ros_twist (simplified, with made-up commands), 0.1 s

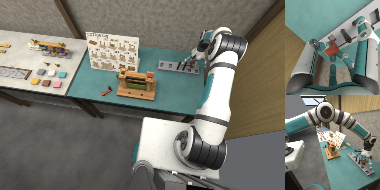R 736 -106 918, 0 -1 -100, 100 0 0, 23, tips 0 -22 146, 89 -29 145, 9 16 145, -9 16 145, -89 -29 145. Base. Camera 5 196 1723, 43 7 -90, 16 -99 0

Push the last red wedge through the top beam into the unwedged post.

twist: {linear: {x: 0.001, y: 0.013, z: 0.089}, angular: {x: 0.00, y: 0.00, z: 0.00}}
gripper: {position: 0.008}
thumb: {thumb_x: 0.000, thumb_y: 0.000, thumb_z: 0.000}
index: {index_x: 0.000, index_y: 0.000, index_z: 0.000}
middle: {middle_x: 0.014, middle_y: 0.007, middle_z: 0.011}
ring: {ring_x: -0.019, ring_y: -0.001, ring_z: 0.010}
little: {little_x: 0.000, little_y: 0.000, little_z: 0.000}
cmd_vel: {linear: {x: 0.000, y: 0.000}, angular: {z: 0.00}}
